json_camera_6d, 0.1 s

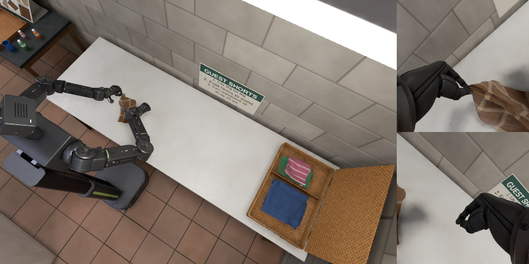R -377 -160 1558, 2 21 98, 53 -83 17, 0, tips 8 38 100, 16 32 101, 5 37 57, -9 35 50, -18 34 46. L -571 -278 1594, 8 24 97, -53 83 -16, 0, tips 13 -32 105, 14 -43 105, 5 -38 53, -8 -36 47, -18 -35 42. Base. Camera 1583, 3 -34 -94
{"right": {"position": [-0.377, -0.160, 1.558], "rotation": [-0.846, -0.518, 0.129, 0.533, -0.829, 0.167], "gripper": 0.000, "thumb": [0.008, 0.038, 0.100], "index": [0.016, 0.032, 0.101], "middle": [0.005, 0.037, 0.057], "ring": [-0.009, 0.035, 0.050], "little": [-0.018, 0.034, 0.046]}, "left": {"position": [-0.571, -0.278, 1.594], "rotation": [0.843, 0.502, -0.195, -0.532, 0.832, -0.159], "gripper": 0.000, "thumb": [0.013, -0.032, 0.105], "index": [0.014, -0.043, 0.105], "middle": [0.005, -0.038, 0.053], "ring": [-0.008, -0.036, 0.047], "little": [-0.018, -0.035, 0.042]}, "base": [0.000, 0.000, 0.000]}

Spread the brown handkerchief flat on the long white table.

{"right": {"position": [-0.372, -0.167, 1.558], "rotation": [-0.847, -0.516, 0.128, 0.531, -0.834, 0.152], "gripper": 0.000, "thumb": [0.011, 0.034, 0.102], "index": [0.017, 0.039, 0.104], "middle": [0.005, 0.037, 0.056], "ring": [-0.009, 0.035, 0.050], "little": [-0.018, 0.034, 0.046]}, "left": {"position": [-0.568, -0.286, 1.594], "rotation": [0.843, 0.502, -0.196, -0.532, 0.833, -0.155], "gripper": 0.000, "thumb": [0.017, -0.064, 0.086], "index": [0.021, -0.011, 0.084], "middle": [0.005, -0.038, 0.053], "ring": [-0.009, -0.035, 0.047], "little": [-0.018, -0.034, 0.043]}, "base": [0.000, 0.000, 0.000]}
